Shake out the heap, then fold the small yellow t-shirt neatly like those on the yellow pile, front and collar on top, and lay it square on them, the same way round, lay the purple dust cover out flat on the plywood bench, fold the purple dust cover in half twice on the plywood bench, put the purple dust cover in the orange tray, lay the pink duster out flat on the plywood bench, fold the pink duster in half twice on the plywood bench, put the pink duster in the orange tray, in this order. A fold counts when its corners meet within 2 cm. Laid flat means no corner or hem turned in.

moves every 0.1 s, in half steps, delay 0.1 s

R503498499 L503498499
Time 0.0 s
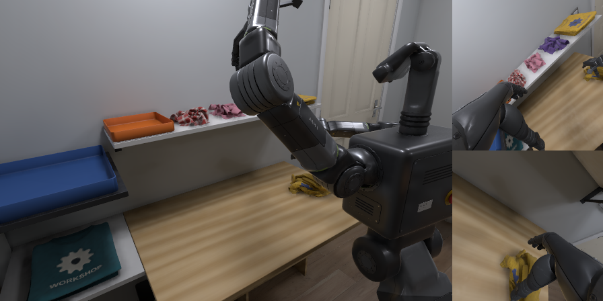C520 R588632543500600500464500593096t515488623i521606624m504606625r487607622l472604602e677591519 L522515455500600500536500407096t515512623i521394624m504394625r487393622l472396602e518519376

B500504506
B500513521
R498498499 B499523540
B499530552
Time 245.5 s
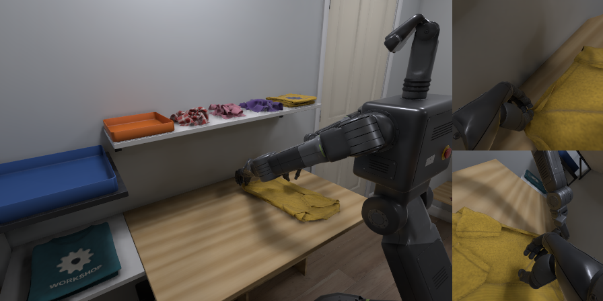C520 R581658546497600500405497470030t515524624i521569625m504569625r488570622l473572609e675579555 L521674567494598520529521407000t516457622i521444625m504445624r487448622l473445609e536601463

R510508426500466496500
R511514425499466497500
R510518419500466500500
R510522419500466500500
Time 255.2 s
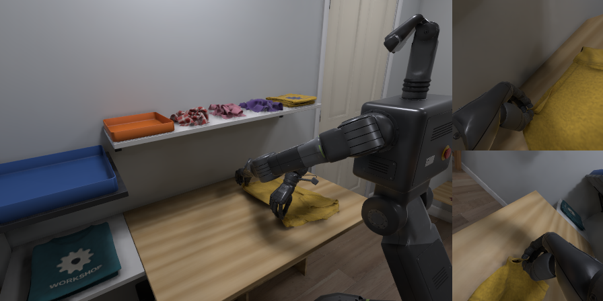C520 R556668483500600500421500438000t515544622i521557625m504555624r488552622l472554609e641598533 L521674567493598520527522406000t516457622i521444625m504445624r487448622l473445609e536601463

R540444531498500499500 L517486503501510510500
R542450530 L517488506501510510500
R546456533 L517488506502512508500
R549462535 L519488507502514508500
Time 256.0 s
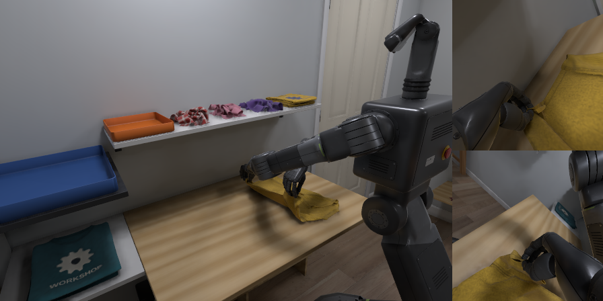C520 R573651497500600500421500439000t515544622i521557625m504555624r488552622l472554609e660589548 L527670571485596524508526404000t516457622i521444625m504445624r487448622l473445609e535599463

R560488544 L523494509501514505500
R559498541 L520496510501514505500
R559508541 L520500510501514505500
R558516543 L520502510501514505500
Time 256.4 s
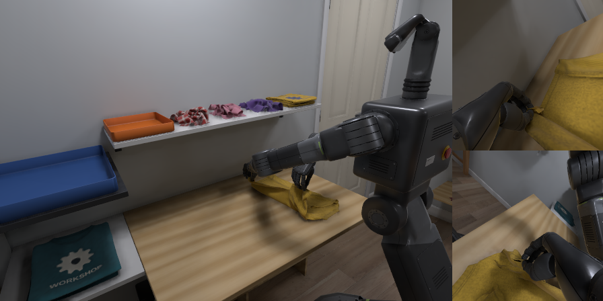C520 R585648506500600500421500438000t515544622i521557625m504555624r488552622l472554609e673586553 L531669573484595527498527404000t516457622i521444625m504445624r487448622l473445609e535598465

R558524543 L522504511499514506500
R555530541 L520504510499514506500
R550532537 L518506509501514505500
R546534535 L519506507501512505500
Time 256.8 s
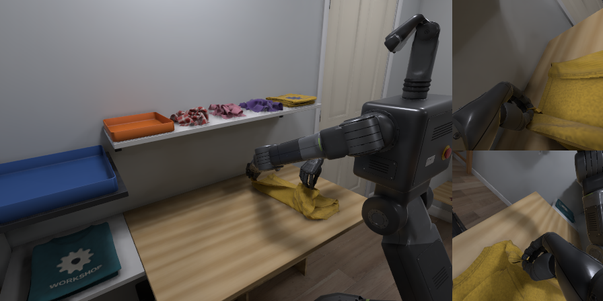C520 R597653515500600499421500438000t515544622i521557625m504555624r488552622l472554609e686587554 L535670575483594528487526404000t516457622i521444625m504445624r487448622l473445609e538595470

R542540530e538506495 L519510507500512504500
R539548528e532510494 L516510508500510504500e531458549
R535556526e524518491 L509510508500508504500e540462550
R532560524e521522489 L509508508500508504500e543474545
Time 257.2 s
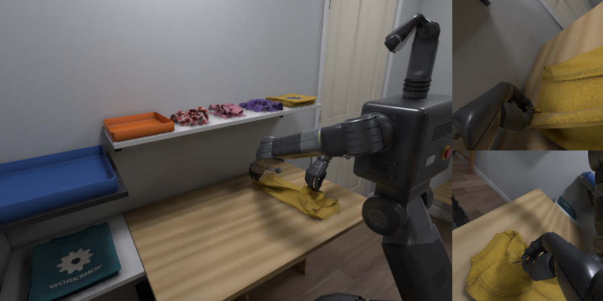C520 R606661521500600499421500438000t515544622i521557625m504555624r488552622l472554609e695588552 L538673578482594530478526406000t516457622i521444625m504445624r487448622l473445609e542589477

R523550516 L509504505500508504500
R515534509 L503500502
R507518504 L502502497499502502500
L502500497500502500500
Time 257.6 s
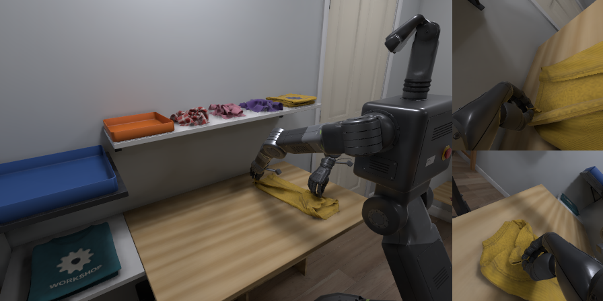C520 R611672526500600499421500438000t515544622i521557625m504555624r488552622l472554609e698592550 L539674580481593531473525407000t516457622i521444625m504445624r487448622l473445609e549586483

hold
hold
hold
hold
hold
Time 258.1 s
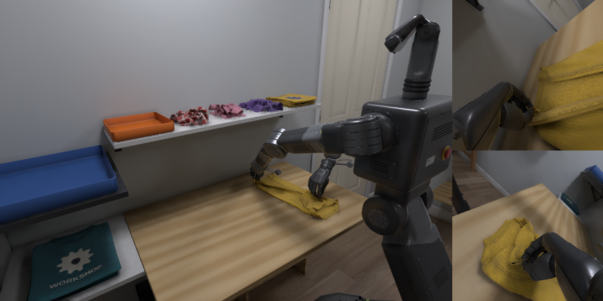C520 R611673526500600499421500438000t515544622i521557625m504555624r488552622l472554609e698593550 L540675580481593531472525407000t516457622i521444625m504445624r487448622l473445609e550586484

R499498497 L499498495
hold
hold
R499498497
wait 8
R503504499 L504498498
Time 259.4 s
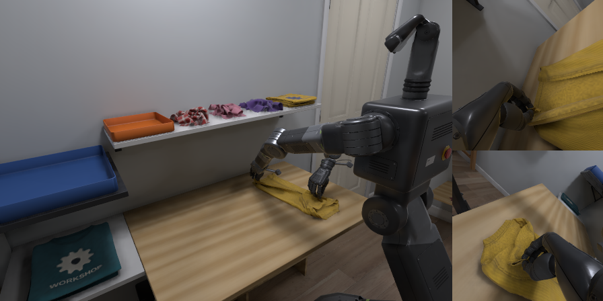C520 R611673526500600499421500438000t515544622i521557625m504555624r488552622l472554609e698593550 L539675580481593531472525407000t516457622i521444625m504445624r487448622l473445609e550586483

R506508501t501505498i499495498m500499499r500502500l500502501 L507500500t500496498i499505498m501500500r500498500l499498500
R508508502t500493501i499503500m500506501r500509500l500508501 L511502502t499508501i500496500m500493501r500491500l499491500
R507504504t500482502i500511500m500513501r500516500l500513500 L512502503t499517503i500489501m500487502r500490500l500487500
R509502505t500481503i500512501m500514501l500510500 L511500505t499518503i500487501r500486500l500490500e512512500
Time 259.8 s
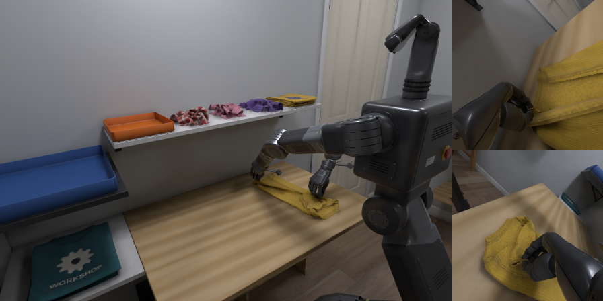C520 R612674527500600499421500438002t515541622i521558625m504558625r488557622l472559610e699593550 L541675580481593531472525407003t516460622i521443625m504441624r487443622l472440609e551587484

R509500505m500508500l501508500 L510498504i500491501l500492500
R510498506t500495500i500503500r500503500l500506500 L511496505t500505500i500497500
R510498506t500499500 L513496506l500497500
R510498506 L515496507
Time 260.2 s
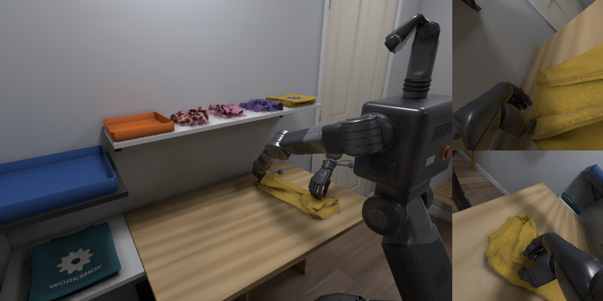C520 R614675528500600499421500438029t515525624i521568625m504568625r488569622l473570610e700593550 L543675582481593531472525407028t515475624i521432626m504432626r487431622l472430609e553589484

R510498506 L513496506
R507498504 L508496502
hold
hold
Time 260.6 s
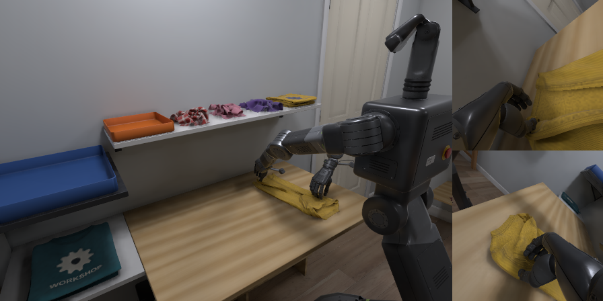C520 R616675530500600499421500438029t515525625i521568625m504568625r488569622l472571609e702593549 L545675584481593531472525407028t515475624i521432626m504432626r487431622l472429609e556589486

hold
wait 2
L499496497
hold
hold
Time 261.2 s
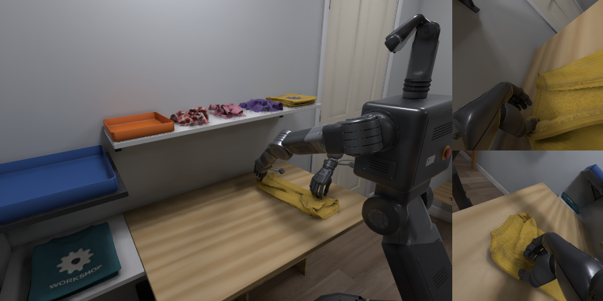C520 R616675530500600499421500438029t515525625i521568625m504568625r488569622l472571609e702593549 L545675584481593531472525407028t515475624i521432626m504432626r487431622l472429609e556589486

hold
R503474499502506501500t500498499i500503500m500503500r500503500l500502500 L502476492499496497500t500503501i500497500m500497500r500497500l500497500
R506450501502514501500t500497499i500504500m500504500r500504500l500503500 L506454490498492496500i500496500m500496500l500496500
R510440506502520501500t500497500r500503500 L511436486499490495500t500503500i500497500r500497500
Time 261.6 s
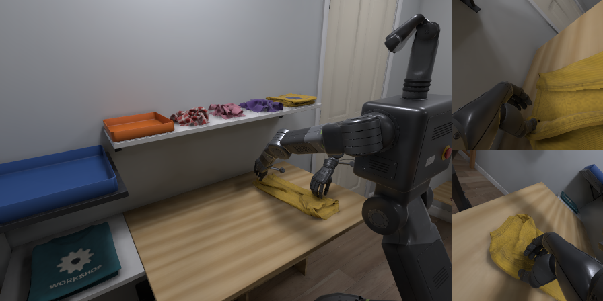C520 R616672530500600500420500441031t515524624i521570625m504570625r488570622l472572609e703592550 L545673583482594530474525407031t515476624i521430626m504430626r487430622l472428609e554588485

R513446506500522500500 L514438481499490495500e430498450
R518452509500526500500 L510436469498488492500e434492450
R524458510500530500500 L510442452495488490500
R529466513500534500500 L507458427490486489500
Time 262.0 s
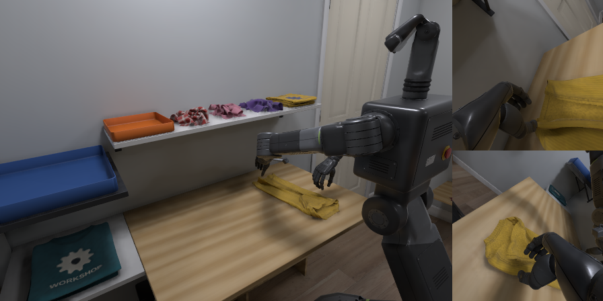C520 R619661532499600500411500455036t515522624i521572625m504572625r488572622l472574609e711586550 L547661578484595526482523404035t515478624i521428626m504428626r487428622l472426609e539586475

R532472517500534500500 L508462411490486489500
R533478515501534498500e543478487 L506468398488486488500
R533480515501534498500 L506476391488486488500
R531486514500532500500 L507484392488488488500e455488428
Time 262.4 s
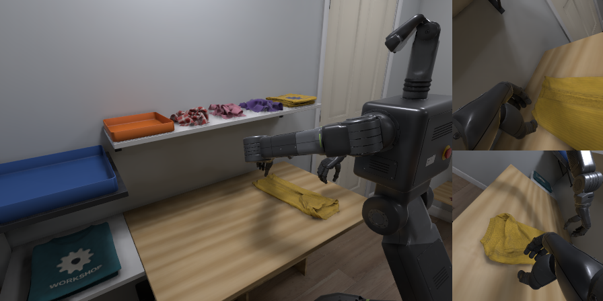C520 R626656535500600501402500478036t515522624i521572625m504572625r488572622l472574609e721582547 L548654560488598518494518402035t515478624i521428626m504428626r487428622l472426609e525583461

R530494512500532500500 L512494395488488488500e462488432
R527496509500530500500 L515498402489492491500
R527496509500530500500 L518500405490496494500
R525498508500528500500 L520502407490498494500
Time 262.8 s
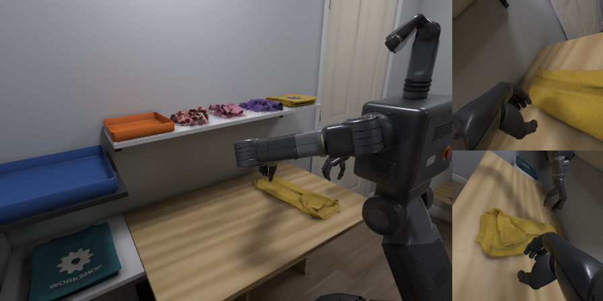C520 R632655538500600501400500500036t515522624i521572625m504572625r488572622l472574609e728580543 L551652539493599512502512401035t515478624i521428626m504428626r487428622l472426609e517581446

R526498504500528500500 L522504406490498494500
R527498502500528500500 L523502404491498495500
R526498500500528500500 L525500405491498495500e486492442
R524498498501526498500 L525500405491498495500e490490447
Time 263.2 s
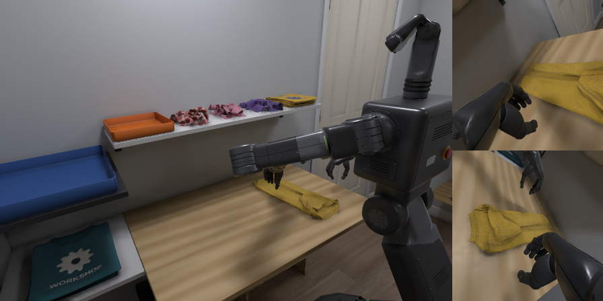C520 R637655540500600500402500521036t515522624i521572625m504572625r488572622l472574609e734580539 L555652520496600506504506400035t515478624i521428626m504428626r487428622l472426609e513582433

R524500498501526498500 L527500406491498495500
R520498498500524500500 L525502417493498496500
R515498498500518500500 L520500437495500497500
R510498499500512500500 L512498461497500498500
